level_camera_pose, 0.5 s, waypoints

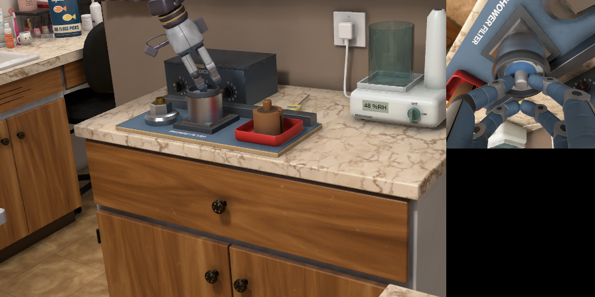R -66 407 1504, 37 93 7, -19 0 98, 16, tips 18 -15 146, 18 17 146, -18 6 143, -18 -8 144. Camera 517, -3 35 94, 100 8 0
R484602626537593507481500598016t500500500i500500500m500500500r500500500

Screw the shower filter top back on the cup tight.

R484601626537593507481500598027t500494500i500504500m500513502r500489502
